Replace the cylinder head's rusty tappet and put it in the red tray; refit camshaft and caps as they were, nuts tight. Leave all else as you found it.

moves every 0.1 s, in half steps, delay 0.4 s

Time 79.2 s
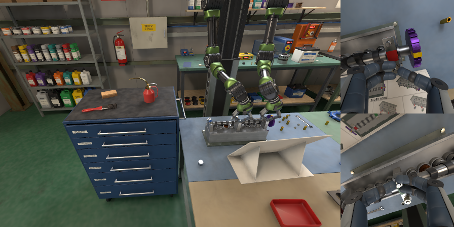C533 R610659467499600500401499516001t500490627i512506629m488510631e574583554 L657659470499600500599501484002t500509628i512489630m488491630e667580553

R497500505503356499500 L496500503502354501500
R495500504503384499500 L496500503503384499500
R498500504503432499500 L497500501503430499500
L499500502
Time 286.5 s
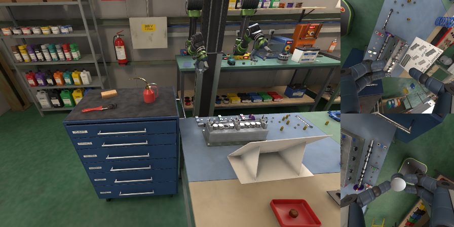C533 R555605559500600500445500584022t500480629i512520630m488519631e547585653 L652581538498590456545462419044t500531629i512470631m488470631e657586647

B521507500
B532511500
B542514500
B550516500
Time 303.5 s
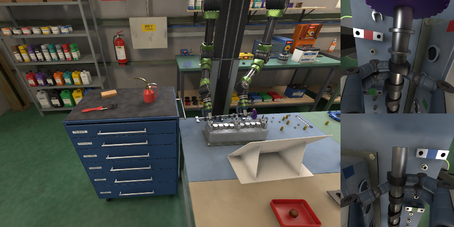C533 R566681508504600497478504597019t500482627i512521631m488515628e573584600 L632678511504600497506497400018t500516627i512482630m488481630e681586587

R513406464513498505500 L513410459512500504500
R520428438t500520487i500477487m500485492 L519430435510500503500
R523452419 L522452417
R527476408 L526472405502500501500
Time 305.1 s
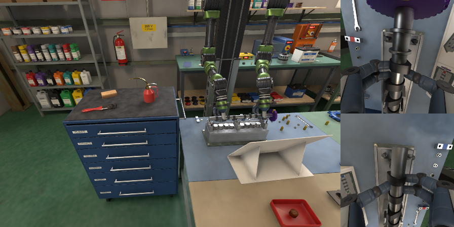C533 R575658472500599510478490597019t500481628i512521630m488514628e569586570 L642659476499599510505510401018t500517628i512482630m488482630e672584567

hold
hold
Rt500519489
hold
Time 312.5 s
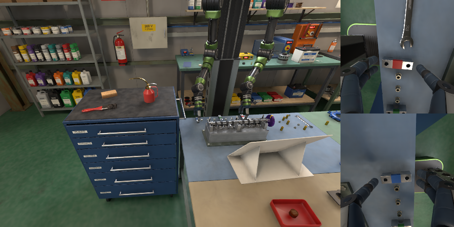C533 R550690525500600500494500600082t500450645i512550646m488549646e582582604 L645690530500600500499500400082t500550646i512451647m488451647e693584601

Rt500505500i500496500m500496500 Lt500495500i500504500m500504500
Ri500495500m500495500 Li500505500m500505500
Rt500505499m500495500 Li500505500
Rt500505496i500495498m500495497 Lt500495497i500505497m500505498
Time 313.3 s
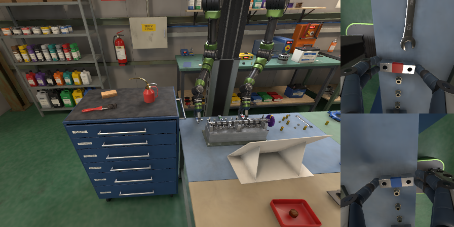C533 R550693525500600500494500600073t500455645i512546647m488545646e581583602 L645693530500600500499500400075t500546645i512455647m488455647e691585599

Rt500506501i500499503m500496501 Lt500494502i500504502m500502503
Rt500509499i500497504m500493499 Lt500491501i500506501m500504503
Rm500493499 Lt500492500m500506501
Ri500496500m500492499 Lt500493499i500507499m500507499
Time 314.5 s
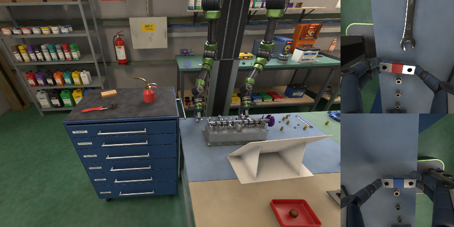C533 R550693525500600500494500600061t500461640i512536643m488543643e581583602 L645693530500600500499500400065t500542642i512459643m488460643e691585599

R507404461 L506406460500498500500
R510396451 L509396450
R511394447 L508394447
R511394445 L509392446498498499500
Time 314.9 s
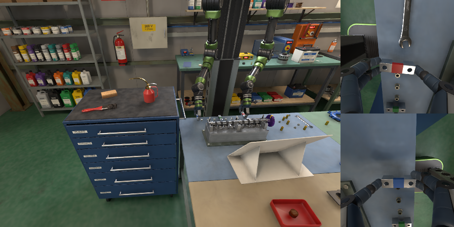C533 R550687525500600500494500600061t500461640i512536643m488543643e582582605 L646687530500600500499500400065t500542641i512459643m488460643e693584602

R511392445 L509392446
R512394443 L510394444500498500500
R513396441 L509398441500498500500
R516410429 L513410430501496498500
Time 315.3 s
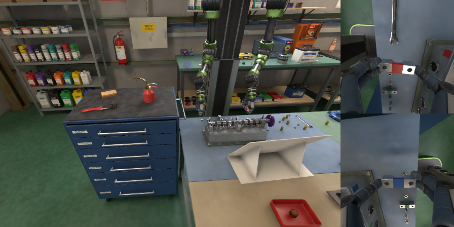C533 R552668516499600500494500600061t500461640i512536643m488543643e581581609 L647668521500600500500500400065t500542641i512459643m488460643e693583605

R520426416 L516426415
R524454400 L520452399500496500500
R527476390 L521474389
R529492386501502498500 L524492383500496500500
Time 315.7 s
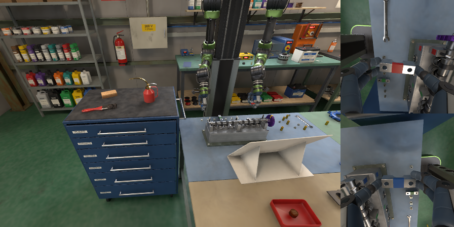C533 R554650506499600499494500600061t500461640i512536643m488543643e577582607 L648650511499600500501500400065t500542641i512459643m488460643e690584605

R530498389 L525500386
R527500408 L521502407
R521500432 L516500432498498499500
R513498464 L508498464
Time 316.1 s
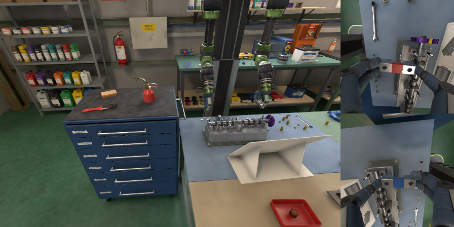C533 R558643489500600500494500600061t500461640i512536643m488543643e571585594 L652642494499600500503500400065t500542641i512459643m488460643e683586594

hold
R502498501
L501498503
hold
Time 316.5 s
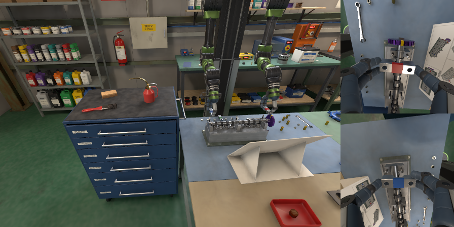C533 R562643474500600501495499600061t500461640i512536643m488543643e569586578 L655643478500600501505501400065t500542641i512459643m488460643e677586580

hold
hold
R500502500500498500500 L502502501
R498516499499494502500 L501516503
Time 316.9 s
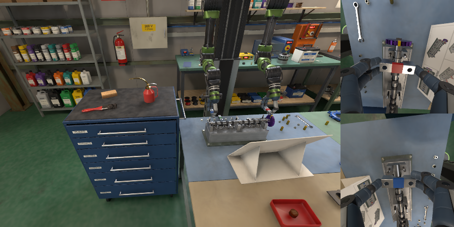C533 R562643472500600500495500600061t500461640i512536643m488543643e569586576 L655643477500600500505500400065t500542641i512459643m488460643e677586578

R497532496498488504500 L501534503499498502500
R497540496498486504500 L499544502
R497538496498488504500 L500542500
R498532499 L500534500
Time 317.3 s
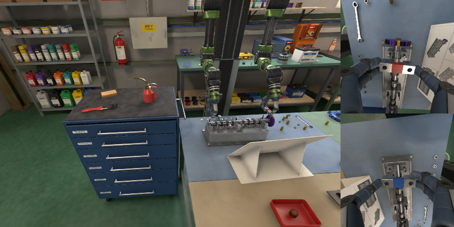C533 R562643472500600500494500600061t500461640i512536643m488543643e569586576 L655643476500600500505500400065t500542641i512459643m488460643e677586578

R500526500 L501526503
R499526502 L501526503500500500500
R501530503 L501530503
R501534503 L501534503
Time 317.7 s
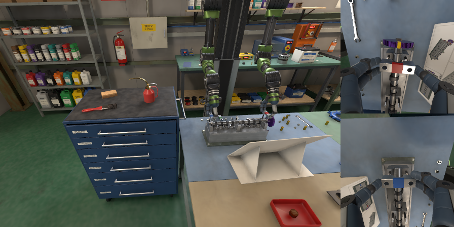C533 R562650471498600499487500599061t500461640i512536643m488543643e568586574 L655650476499600500506500400065t500542641i512459643m488460643e677586577

R501534503 L501536503
R499530502 L501532503
R499524502 L501526503502500501500
R501514503
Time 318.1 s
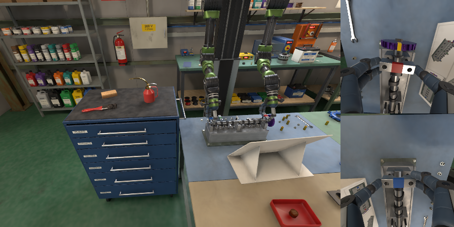C533 R562655471498600499487501599061t500461640i512536643m488543643e568586574 L655655476499600500506500400065t500541641i512459643m488460643e677586577

hold
hold
R500498500
R500498500
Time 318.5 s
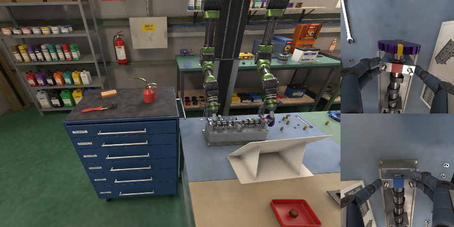C533 R562660470498600499486501599061t500461640i512536643m488543643e568586573 L655661476499600500506500400065t500541641i512459642m488461643e676586575

hold
hold
hold
hold
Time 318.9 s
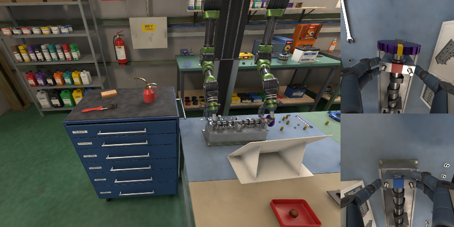C533 R562660470498600499486501599061t500461640i512536643m488543643e568586573 L655661476499600500506501400064t500541641i512459642m488461643e676586575

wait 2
Lm500504500
Rt500502500m500496500 Lt500497500i500503500m500502500
Rt500500501m500500501 Lt500500501i500500501m500500501
Rt500498503i500502503m500502503 Lt500502502i500498502m500498502
Rt500497505i500503504m500503504 Lt500503504i500497504m500497504
Rt500496504i500505503m500503502 Lt500504503i500496503m500496503
Rt500491503i500510501m500507501 L501500503t500508502i500492502m500492502
Rt500491501i500510500m500505500 Lt500507501i500494501
Ri500509500 Lm500494500
Rm500501500
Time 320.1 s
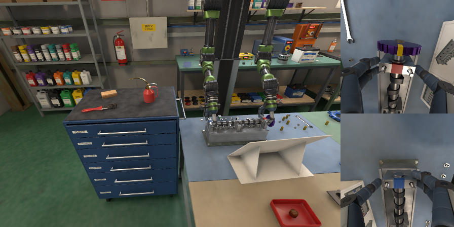C533 R561660470498600499487501599067t500458644i512539646m488546646e568586572 L655661476499600501506501400071t500544644i512456645m488457645e676586575

Ri500503500 Lt500501500
R501492503 L500490500
R503480504t500501500i500500499m500498500 L500478500
R503460511500498500500t500509496i500491496m500490497 L498460504
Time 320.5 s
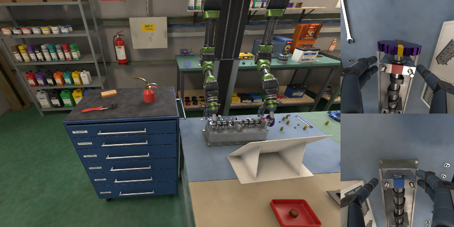C533 R562660470498600499487501599083t500449645i512548647m488551646e568586572 L655661476499600501506501400084t500551646i512449647m488451647e676586575

R505442521t500512492i500488493m500487493 L496442507
R510444549501496498500t500514488i500487488m500487489 L476442523
R517464582501496498500t500513487i500487487m500487487 L449458545
R525488613501494498500t500512491i500489490m500489490 L422480565
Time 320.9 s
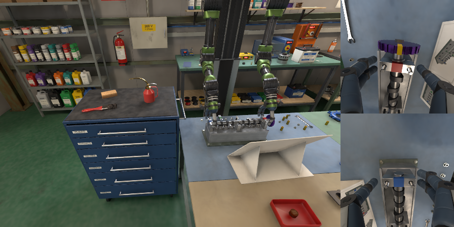C533 R562659470498600499487501599084t500449645i512550647m488551646e568586573 L655659476499600501506501400086t500552646i512449647m488449646e676586575

R527502628501494498500t500511495i500489495m500489495 L410494574
R527518628501494498500t500510498i500491498m500490498 L406500577498500499500
R526536621501494498500t500505500i500495500m500495500 L406502577
R522560607t500505500i500495500m500495500 L406506577
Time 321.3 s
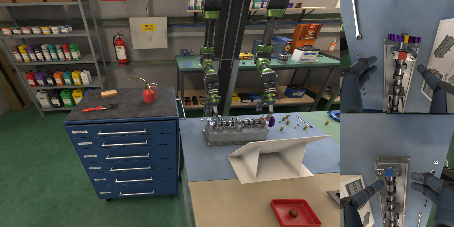C533 R564651479499600499484501599049t500466632i512532633m488533634e569586581 L650651480499600500506501400086t500552646i512449647m488449646e677586579

R519584592503496499500t500501500i500499500m500499500 L407510575502502501500
R515600578t500503498i500498499m500497499 L412522575
R513610568501496498500t500502500i500497500m500497500 L416536575
R511612567t500502499i500498499m500498499 L423554572
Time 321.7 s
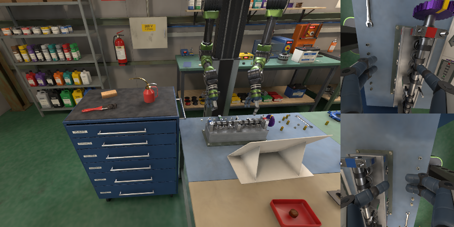C533 R568654501499600499481501598029t500476629i512523630m488523631e570584601 L634651494500600499506499400086t500552646i512449647m488449646e678586584

R512614566t500503499i500497499m500498499 L432570568500500500500
R510600558500498500500t500500501i500500501m500500501 L441580564
R509580546t500501500i500499500m500499500 L445586561
R505550528t500503499i500498499m500497499 L446588562
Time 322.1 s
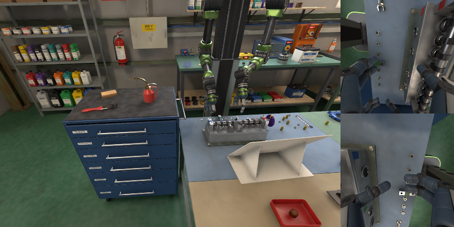C533 R571672514500600500479500598024t500479629i512520630m488520630e570581610 L618655507500600500505500400086t500552646i512449647m488449646e678586585

R503524515t500500501i500499500m500499500 L445588559
Rt500499501i500500501m500500501 L453578554
L461562543
L476538528
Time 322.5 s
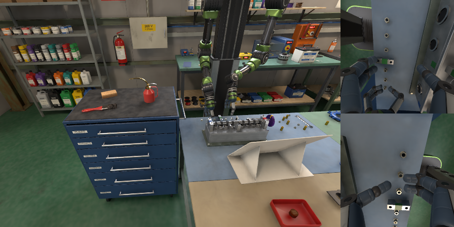C533 R573688524500600500478500597022t500480629i512519630m488519630e569581610 L608669518500600499506499400086t500552646i512449647m488449646e675586582

L490518515
hold
hold
hold
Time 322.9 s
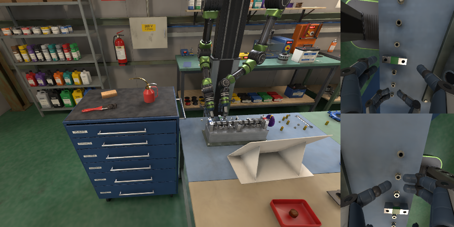C533 R573690525500600500478500597021t500480629i512519631m488519631e569581610 L599682526500600500506500400086t500552646i512449647m488449646e666585579

hold
hold
R502500501
hold
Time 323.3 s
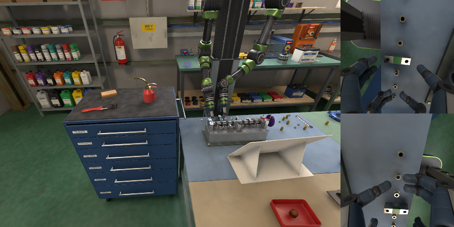C533 R573690525500600500478500597021t500480629i512519631m488519631e569581610 L599684527500600500505500400086t500552646i512449647m488449646e665585578

hold
L501502503t500499500m500501500
L501518503500502500500t500497500i500502500m500503500
L499532502500504500500t500493500i500505500m500505500
L500538500t500499500i500501500m500501500
L500536500500502500500m500499500
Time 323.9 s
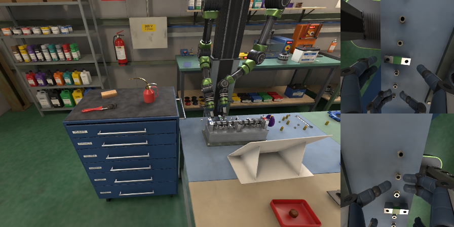C533 R573690525500600500478500597021t500480629i512519631m488519631e569581610 L599684527500600500505500400086t500552646i512449647m488449646e665585578

L502532501t500503500
L502528501
L502518501
hold
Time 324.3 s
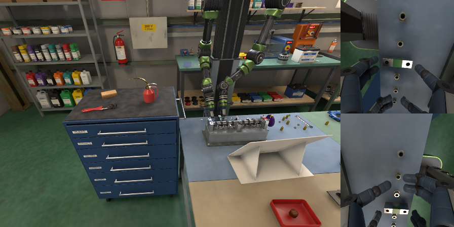C533 R573690525500600500478500597021t500480629i512519631m488519631e569581610 L599689527500600500504500400079t500548646i512452647m488452646e662584577

hold
Lt500496500i500504500m500505500
Lt500495500
Li500505500m500505499
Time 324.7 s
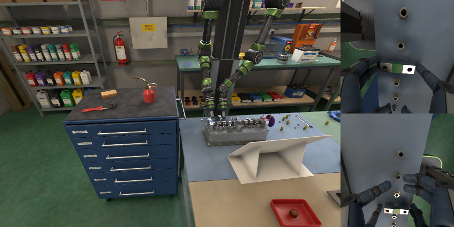C533 R573690525500600500478500597021t500480629i512519631m488519631e569581610 L599693527500600500504500400082t500550646i512451647m488451646e658583575

Lt500495497i500505498m500505496
Lt500495494i500505496m500506493
Lt500495493i500506493m500505493
Lt500499498i500505493m500500501
Lt500498501i500501501m500501501
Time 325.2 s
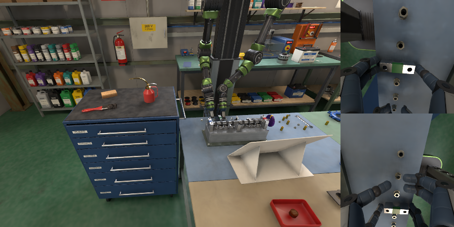C533 R573690525500600500478500597021t500480629i512519631m488519631e569581610 L599693527500600500504500400075t500546646i512454647m488455646e658583575

Lt500494502i500503504m500503502
Lt500491501i500504504m500506500
Lt500493500i500507501
Lt500494499i500509499m500503499
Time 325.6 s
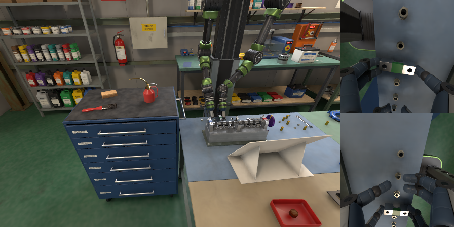C533 R573690525500600500478500597021t500480629i512519631m488519631e569581610 L599693527500600500504500400066t500542640i512459641m488461640e658583575

hold
Lm500500499
hold
hold
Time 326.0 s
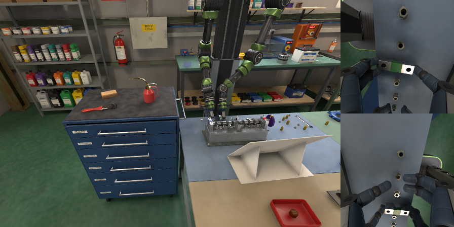C533 R573690525500600500478500597021t500480629i512519631m488519631e569581610 L599693527500600500504500400062t500540642i512457644m488464642e658583575

L502492501
L502480501
L501460498
L500440491
L505420478
L508404464
L510396451
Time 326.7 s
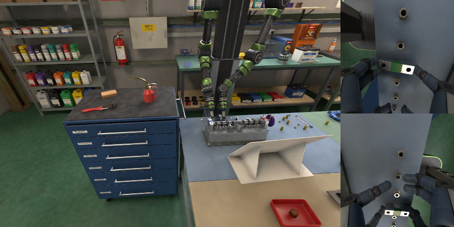C533 R573690525500600500478500597021t500480629i512519631m488519631e569581610 L599692527500600500504500400062t500540642i512458644m488465641e659583575

L510392448
L511392447
L511392449
L511394447
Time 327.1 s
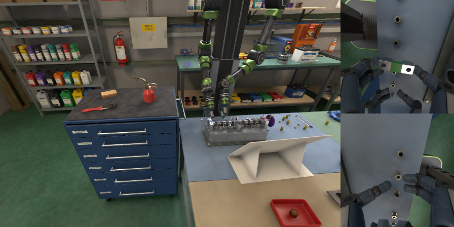C533 R573690525500600500478500597021t500480629i512519631m488519631e569581610 L599680524500600500504500400062t500540642i512458644m488465641e666585578

L511398442500498500500
L514410428
L519426415
L522452400
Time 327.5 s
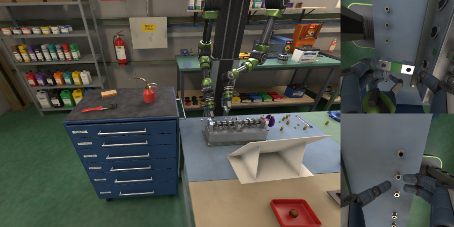C533 R573690525500600500478500597021t500480629i512519631m488519631e569581610 L601662515500600500504500400062t500540642i512458644m488465641e670586579

L524474392
L525492386
L526500389498498499500
L523502406
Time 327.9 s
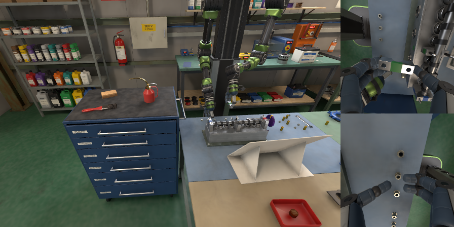C533 R573690525500600500478500597021t500480629i512519631m488519631e569581610 L603646503500600500504500400062t500540642i512458644m488465641e668585576

L516502432
L509500462
hold
hold
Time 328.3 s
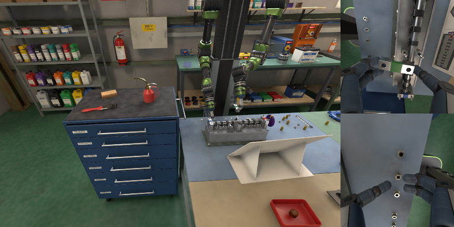C533 R573690525500600500478500597021t500480629i512519631m488519631e569581610 L607643483500600501505501400062t500540642i512458644m488464641e662583566

hold
hold
hold
L500508500500498500500
